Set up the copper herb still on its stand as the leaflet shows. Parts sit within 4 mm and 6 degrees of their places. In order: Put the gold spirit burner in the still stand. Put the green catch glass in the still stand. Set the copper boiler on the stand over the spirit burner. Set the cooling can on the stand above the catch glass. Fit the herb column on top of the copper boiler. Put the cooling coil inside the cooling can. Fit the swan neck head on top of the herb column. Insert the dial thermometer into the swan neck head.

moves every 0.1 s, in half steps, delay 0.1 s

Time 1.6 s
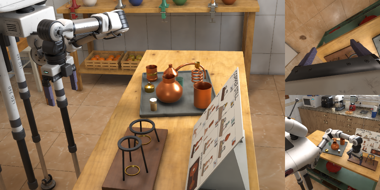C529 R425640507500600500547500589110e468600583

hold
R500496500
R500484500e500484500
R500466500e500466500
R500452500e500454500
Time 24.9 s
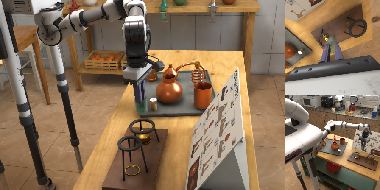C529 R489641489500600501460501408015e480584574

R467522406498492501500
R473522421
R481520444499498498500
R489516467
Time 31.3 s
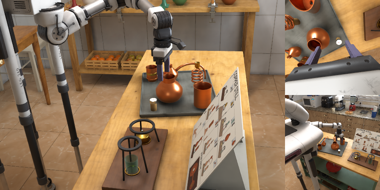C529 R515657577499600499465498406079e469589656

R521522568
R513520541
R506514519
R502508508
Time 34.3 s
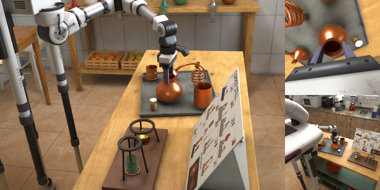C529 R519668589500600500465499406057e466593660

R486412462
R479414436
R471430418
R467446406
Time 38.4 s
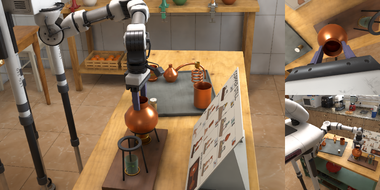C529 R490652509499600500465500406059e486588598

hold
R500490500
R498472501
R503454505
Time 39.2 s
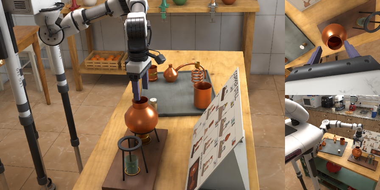C529 R494641513500600500465500406072e484582603

R575500575
R576512577500500500516
R577520579
R576526577500500500523
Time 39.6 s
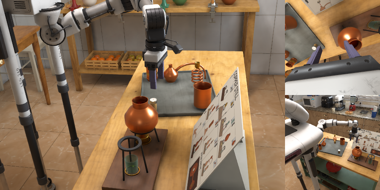C529 R509641528499600500465499406080e484584615

R576528577
R575532575
R575534575
R574536573
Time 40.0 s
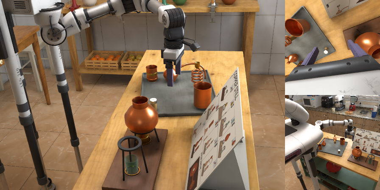C529 R526647544499600500465499406096e484589624

R574538573
R572540573499500498503
R572542573
R567544568
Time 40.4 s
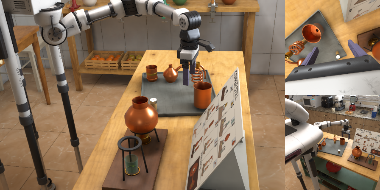C529 R541656560499600499465499406096e484595629

R557544558
R542538543
R525528525
R513516511
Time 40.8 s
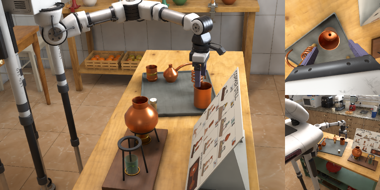C529 R552664571499600499465498406099e484600629

R505508504
hold
R500502500
hold
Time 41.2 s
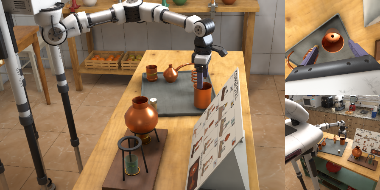C529 R553666572499600499465499406099e484601629

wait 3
R501512497
R500526496
R499538498
R500540500
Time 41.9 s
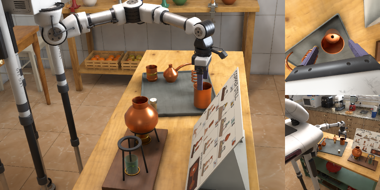C529 R553670571499600499465499406099e485603629

R500532500
R499524498
R500512500502500499500
hold
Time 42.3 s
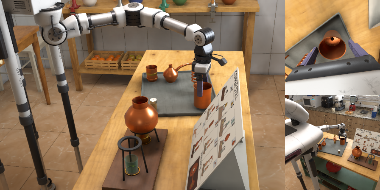C529 R553676571499600499465499406099e485606629

hold
R500500500500500500468
hold
hold
hold
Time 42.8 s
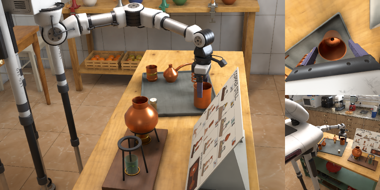C529 R553676571500600500465499406095e485606628

hold
hold
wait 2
R499478498
R499454494
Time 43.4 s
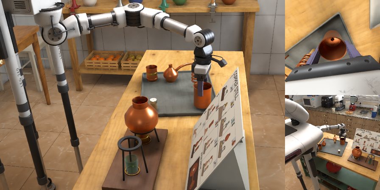C529 R553676571500600499465499406075e485605629

R495428478
R488414457
R481414435
R473424421
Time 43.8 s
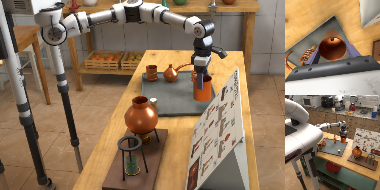C529 R551661565500600500465500406075e485597624

R467434411
R463440408
R458446407e504482445
R455450406e503486443
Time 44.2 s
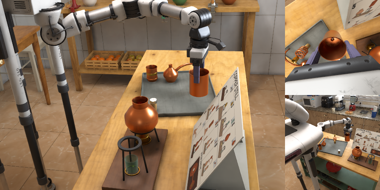C529 R544648546500600500465500406075e486591613

R453456405e500482441
R450460404e496476438
R444464405
R442466406
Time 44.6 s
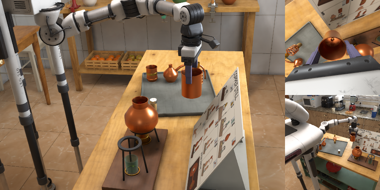C529 R534639526500600500465500406075e486587600

R440468407
R437472409
R433476411
R431478412
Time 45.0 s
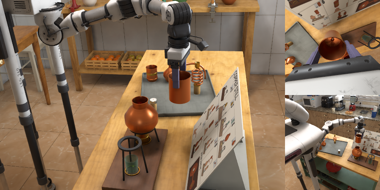C529 R521633507499600500465500406075e483584586

R429480411
R425484413
R424490416
R422496420
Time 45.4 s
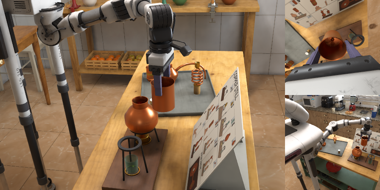C529 R505629489499600500465500406075e478583571

R418504422
R417512427
R425526438
R439538451
